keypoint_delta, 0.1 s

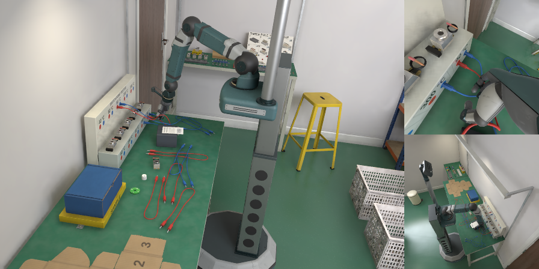R -184 960 1941, -36 81 -46, 14 54 83, 13, tips 17 27 107, 18 67 107, 6 43 74. Base. Camera 1824, 4 47 88, 100 -8 0

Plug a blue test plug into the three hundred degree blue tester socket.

R511485498499500500499500500t500500500i500500500m500500500 B500500500
